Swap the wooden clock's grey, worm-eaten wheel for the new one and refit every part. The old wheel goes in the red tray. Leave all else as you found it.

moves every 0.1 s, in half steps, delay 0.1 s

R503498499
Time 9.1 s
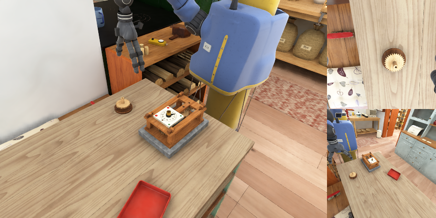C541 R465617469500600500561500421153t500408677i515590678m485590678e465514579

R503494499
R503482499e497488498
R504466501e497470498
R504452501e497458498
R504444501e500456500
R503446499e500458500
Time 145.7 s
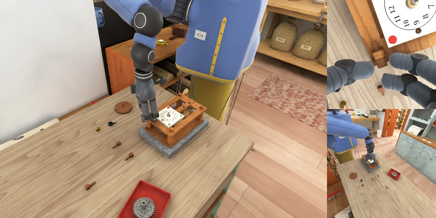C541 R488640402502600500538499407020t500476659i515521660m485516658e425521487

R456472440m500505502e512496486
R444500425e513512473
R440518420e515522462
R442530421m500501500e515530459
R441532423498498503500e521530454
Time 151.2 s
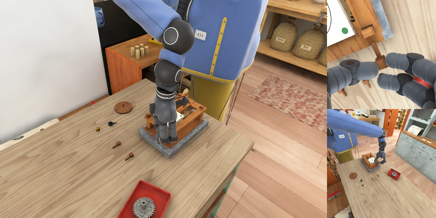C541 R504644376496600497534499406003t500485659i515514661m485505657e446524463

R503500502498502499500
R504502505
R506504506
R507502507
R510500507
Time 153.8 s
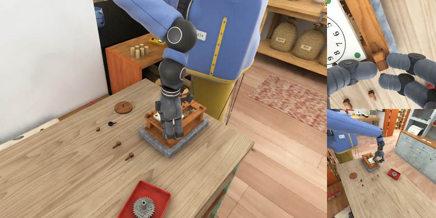C541 R510645382500600500533500406009t500482659i515518661m485509657e445525463

R491454499t500494500i500503499
R476454496500492500500t500499500m500506502
R461472494500482500500t500502500m500503501e490482519
R451498491500474500500e487492516
R451520491500468500500
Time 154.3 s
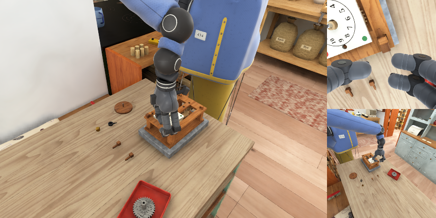C541 R502637381500600500543500410023t500476659i515522660m485521660e442520468

R454532494499464502500
R458536494499462502500
R460536495499462502500
R460538495499464502500
R458540494499464502500e491514499
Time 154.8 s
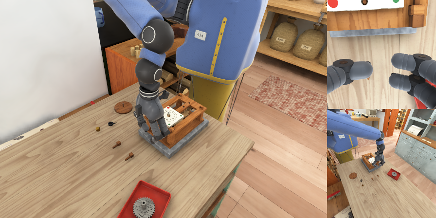C541 R490647379500600500571500430023t500477659i515522660m485521660e439524469

R459540492500464500500e495512497
R460538495500464500500e492516497
R462538496499464502500
R463536495499466502500
R467530495499472502500
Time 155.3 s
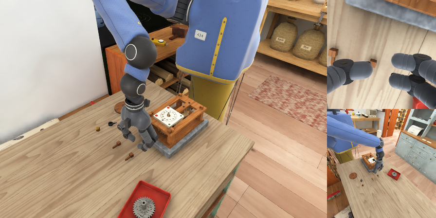C541 R479658378500600500590500457023t500477659i515522660m485521660e437527469

R482518498499482502500
hold
hold
R502496501
hold
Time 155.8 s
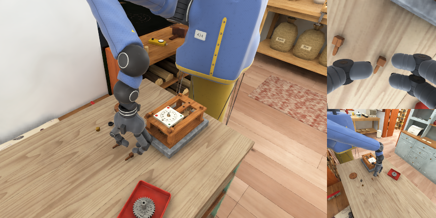C541 R476661377500600500593500464023t500477659i515522660m485521660e436528469

R502498501
R503510499
R503534499500502500500
R503546499e498534482
R503544499e499530483
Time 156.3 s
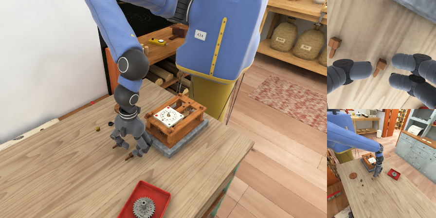C541 R476667377500600500593500463023t500477659i515522660m485521660e436532467

R503528499t500505500i500495500m500495500e500522488
R503514502e499514494
Rt500505500i500495500m500495500
Rt500503500i500495500m500495500
Rt500503500i500495500m500495500
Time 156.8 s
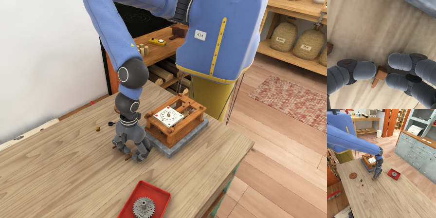C541 R476672377500600500593500463012t500482659i515517660m485516660e436534466

Rt500503500i500495500m500495500
Rt500501500i500495500m500498500
Rt500498500i500495500m500501500
Ri500495500
Rt500502499i500500499m500498499
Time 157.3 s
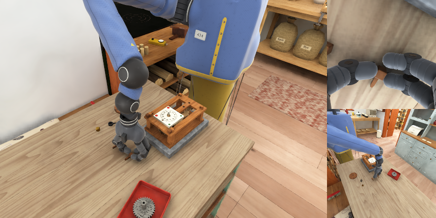C541 R476672377500600500593500463008t500482659i515509660m485514660e436534466

Rt500505498i500499498m500495498
Rt500508497i500498498m500493498
Ri500497498m500494497
Rm500493497
Rt500506497
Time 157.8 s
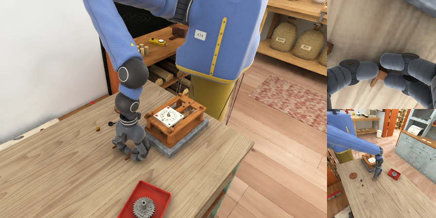C541 R476672377500600500593500463004t500484659i515507658m485514661e436534466

Ri500499500m500492497
Ri500499500
hold
R503482499
R504454501
R508424505
R520404513e509448523
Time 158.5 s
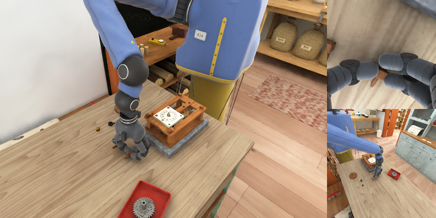C541 R476666377500600500593500463003t500484659i515506658m485514661e436529468

R533396522e514440526
R550402533e515444524
R564418542503500499500e512454522
R577432551504498498500e513462516
R586446554e514468512
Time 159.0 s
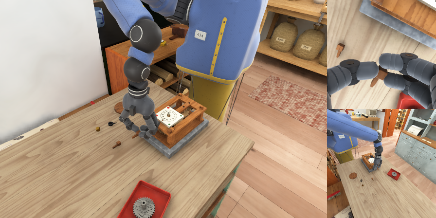C541 R488642385500600500593500463003t500484659i515506658m485514661e439514476

R591458558504498498500e514474507
R595464560e516478505
R594468562504498498500e516482501
R594466562e517482499
R595466563504498498500e520480499
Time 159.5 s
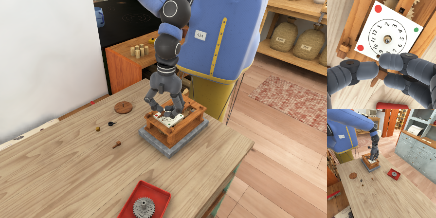C541 R513630402501600501594500465003t500484659i515506658m485514661e444507478

R596468561504496498500e522482495
R596466561e525480495
R596468561502498497500e526482493
R596474561502498497500e527486489
R594490562504498498500m500491495e529496478
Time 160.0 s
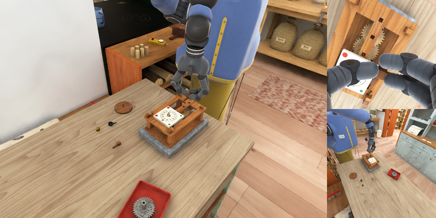C541 R538622417502600502594499467003t500485659i515506658m485514661e452500477

R592516560504498498500e532510466
R580550550e528528454
R556580535e518548443
R533590519e507556445
R513578509e500552457
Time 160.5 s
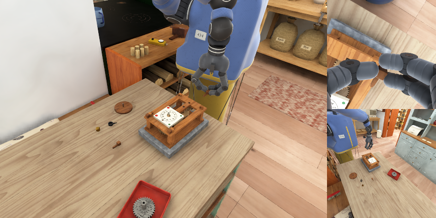C541 R555636428502600503595499468003t500484659i515506658m485514661e460507465

R507550504e495536475
R503520502e495518489
Re494506498
hold
hold
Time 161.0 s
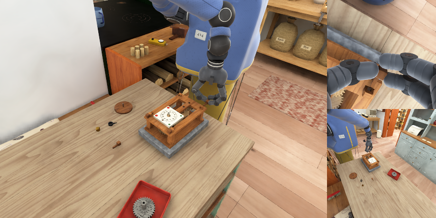C541 R555643429503600503595498468003t500484659i515506658m485514661e460511461

R503502499
R503504499500502500500
R501504498
R498502496
R496502495
